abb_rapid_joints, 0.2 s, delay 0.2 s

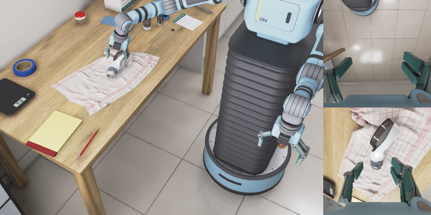R joints 13 64 69 46 -86 -36, 325 -640 857, 4 -28 -96, -29 91 -28, 73. L joints 69 0 46 0 -115 0, 552 212 961, 0 0 -100, 0 100 0, 120. Torso joints 331. Camera 1335 249 1946, -57 -36 -74, -51 86 -2
T_ROB_R: MoveAbsJ [13.3,63.6,68.9,46.3,-85.9,-36.2], vmax, fine, tool0;
T_ROB_R: g_MoveTo 72.5;
T_ROB_L: MoveAbsJ [68.6,0.0,45.9,0.0,-114.6,0.0], vmax, fine, tool0;
T_ROB_L: g_MoveTo 120.0;
Set_torso [330.5];

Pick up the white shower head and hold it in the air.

T_ROB_R: MoveAbsJ [15.5,61.5,65.9,43.3,-86.0,-37.9], vmax, fine, tool0;
T_ROB_L: MoveAbsJ [68.8,0.0,45.6,0.0,-114.4,0.0], vmax, fine, tool0;
